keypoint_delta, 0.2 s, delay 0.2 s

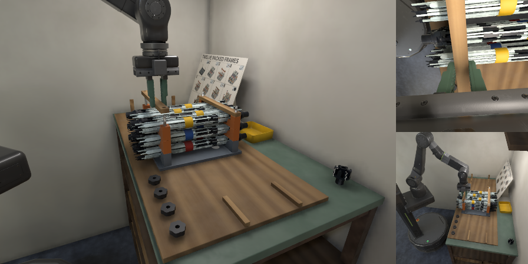R -108 152 600, 0 100 0, 91 0 41, 21. Base. Camera 343, 0 37 93, 100 -1 0

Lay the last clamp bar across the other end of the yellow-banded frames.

R501503500518499510480499493 B500500500
